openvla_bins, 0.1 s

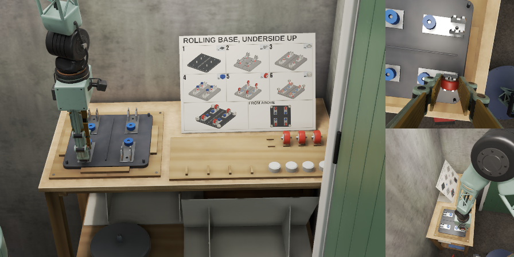R -315 53 1797, 2 82 58, -1 58 -82, 37. Base. Camera 1145, -2 -81 -58

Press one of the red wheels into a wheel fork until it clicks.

128 128 128 128 128 128 42 128 128 128
